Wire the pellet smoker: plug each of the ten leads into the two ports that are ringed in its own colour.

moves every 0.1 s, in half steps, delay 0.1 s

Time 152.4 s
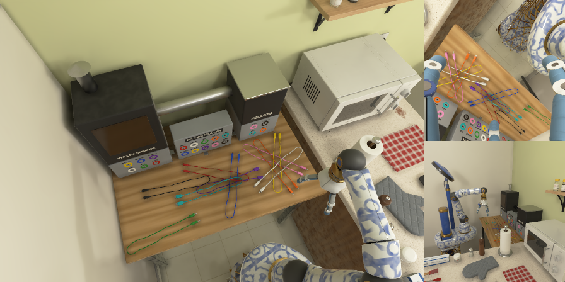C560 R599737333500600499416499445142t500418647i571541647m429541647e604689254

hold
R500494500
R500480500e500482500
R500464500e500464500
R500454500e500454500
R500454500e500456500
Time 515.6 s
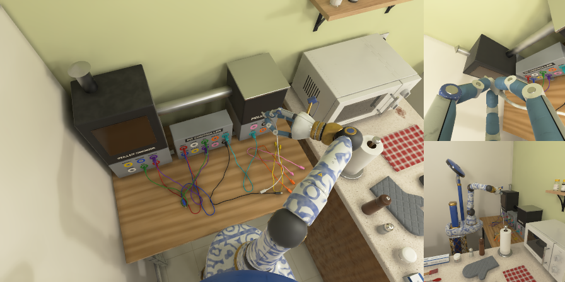C560 R547684381421528554523596484009t500485647i512502646m490502645e544672285

R485392511507538509500
R485392511510538507500
R485390511510538507500
R485390511510536507500
R487392511510534505500
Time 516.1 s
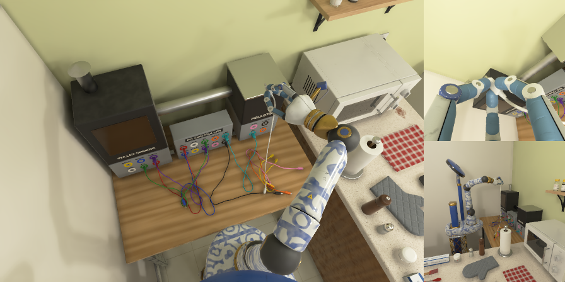C560 R543655384442519579511598485009t500485647i512502646m490502645e539672271

R489392509510532505500
R490392507510530505500
R494400506506522502500
R498414506504514502500
R500436506
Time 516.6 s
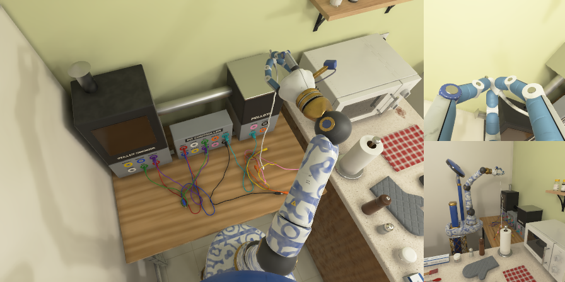C560 R541626386464511593504599490009t500485647i512502646m490502645e537671272

R500458502502502500500
R500478500
hold
hold
hold
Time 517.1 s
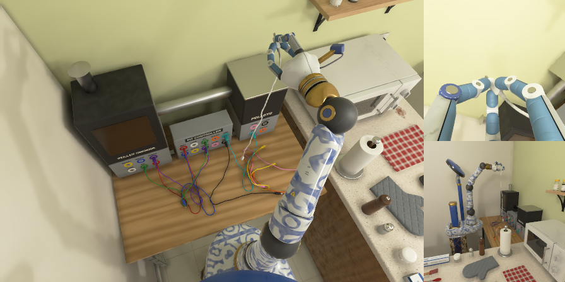C560 R541616387467510594503599490009t500485647i512502646m490502645e540671280

hold
hold
hold
hold
hold
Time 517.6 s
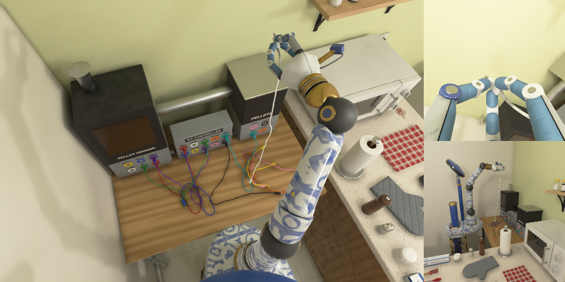C560 R541616387467510594503600491009t500485647i512502646m490502645e540671280

hold
hold
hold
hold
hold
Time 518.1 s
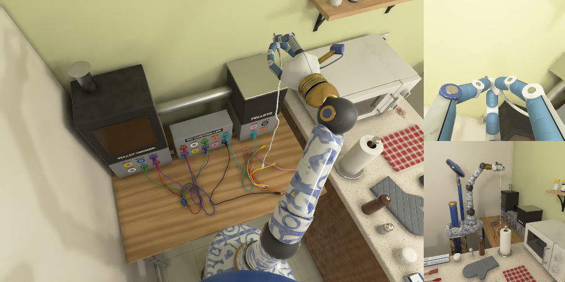C560 R541616387467510594503600491009t500485647i512502646m490502645e540671280

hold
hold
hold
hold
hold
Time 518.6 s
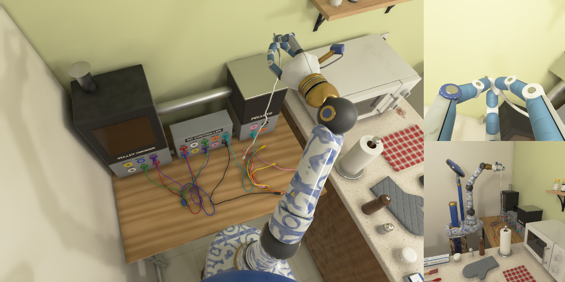C560 R541616387467510594503600491009t500485647i512502646m490502645e540671280

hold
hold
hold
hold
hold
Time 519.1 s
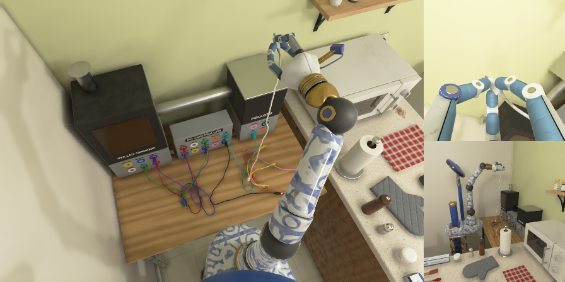C560 R541616387467510594503600491009t500485647i512502646m490502645e540671280

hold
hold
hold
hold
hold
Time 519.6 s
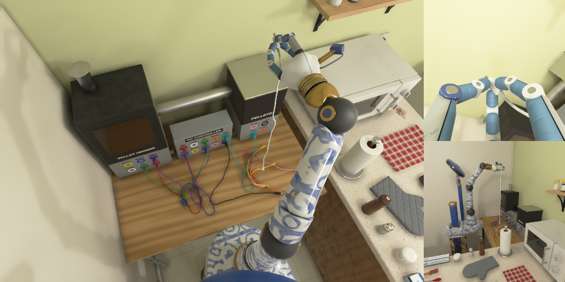C560 R541616387467510594503600491009t500485647i512502646m490502645e540671280

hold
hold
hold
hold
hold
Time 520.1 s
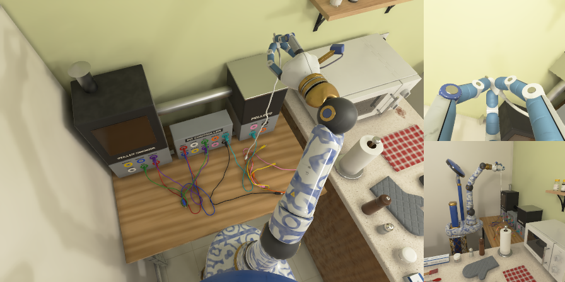C560 R541616387467510594503600491009t500485647i512502646m490502645e540671280

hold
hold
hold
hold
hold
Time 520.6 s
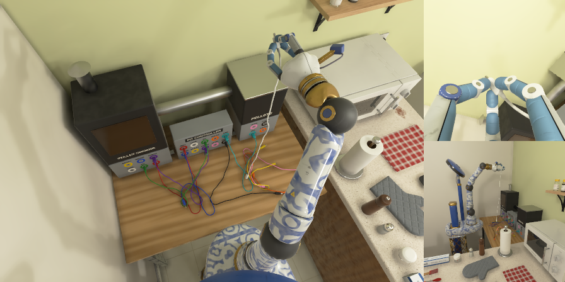C560 R541616387467510594503600491009t500485647i512502646m490502645e540671280

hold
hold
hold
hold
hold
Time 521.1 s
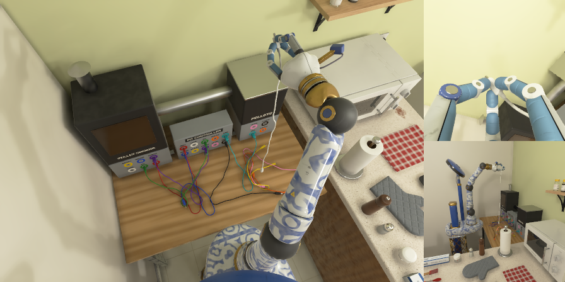C560 R541616387467510594503600491009t500485647i512502646m490502645e540671280

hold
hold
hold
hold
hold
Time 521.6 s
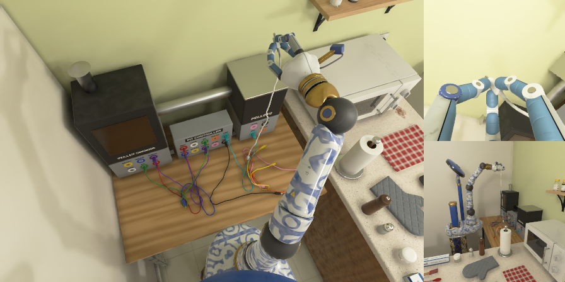C560 R541616387467510594503600491009t500485647i512502646m490502645e540671280

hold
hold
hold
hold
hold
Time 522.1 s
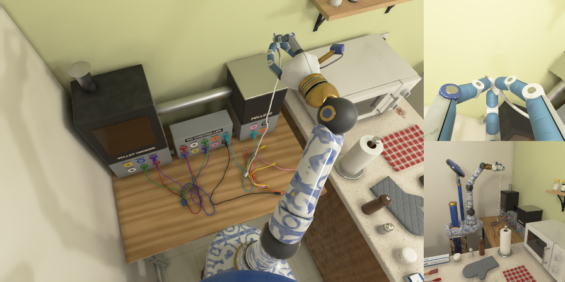C560 R541616387467510594503600491009t500485647i512502646m490502645e540671280

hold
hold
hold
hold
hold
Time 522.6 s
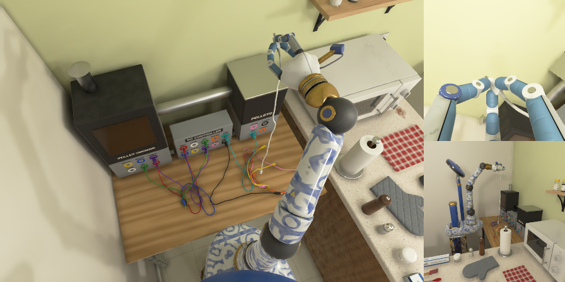C560 R541616387467510594503600491009t500485647i512502646m490502645e540671280

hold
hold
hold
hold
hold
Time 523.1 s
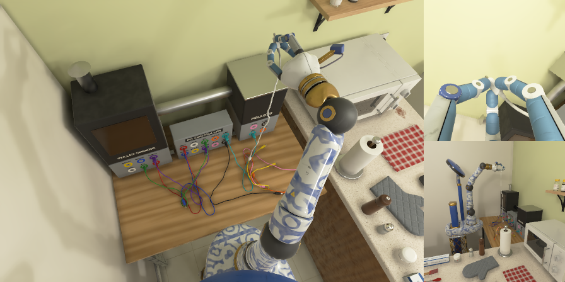C560 R541616387467510594503600491009t500485647i512502646m490502645e540671280

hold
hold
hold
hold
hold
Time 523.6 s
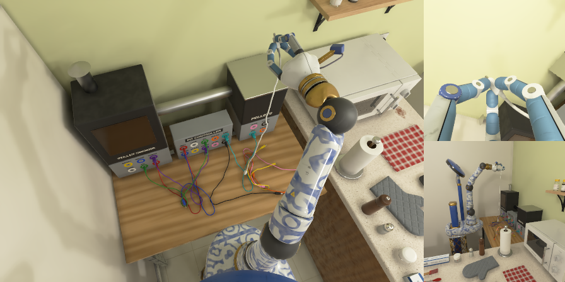C560 R541616387467510594503600491009t500485647i512502646m490502645e540671280

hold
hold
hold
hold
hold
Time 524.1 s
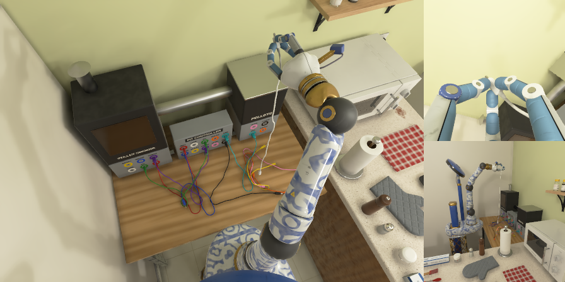C560 R541616387467510594503600491009t500485647i512502646m490502645e540671280

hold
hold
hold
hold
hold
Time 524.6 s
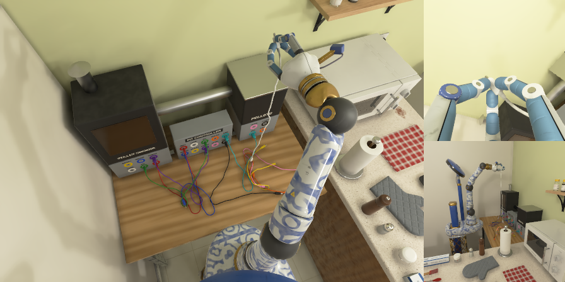C560 R541616387467510594503600491009t500485647i512502646m490502645e540671280

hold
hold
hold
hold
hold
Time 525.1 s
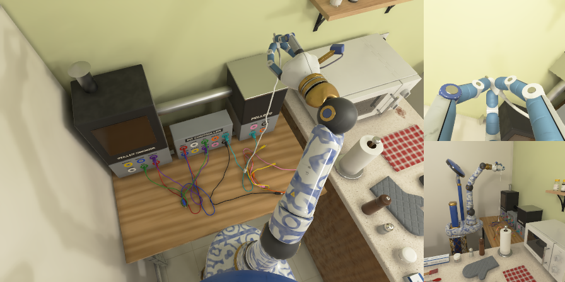C560 R541616387467510594503600491009t500485647i512502646m490502645e540671280

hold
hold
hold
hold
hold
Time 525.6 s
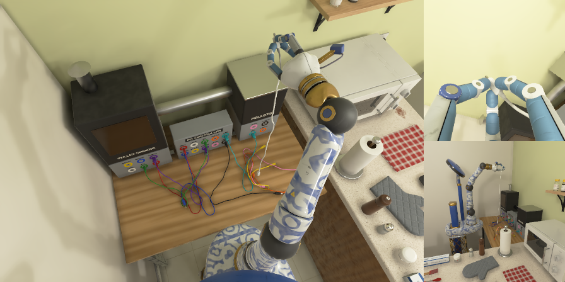C560 R541616387467510594503600491009t500485647i512502646m490502645e540671280

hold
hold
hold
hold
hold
